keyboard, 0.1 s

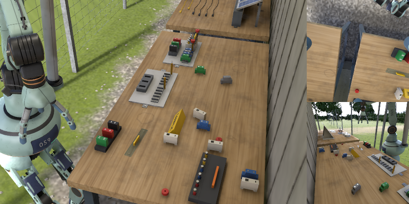R -322 651 752, 0 100 0, 57 0 82, 142, tips 0 -82 147, 71 41 147, -71 41 147. Base. Camera 935, 0 60 80, 100 0 0

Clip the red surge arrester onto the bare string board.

> thumb 0 4 0 index -4 -3 1 middle 5 -3 1
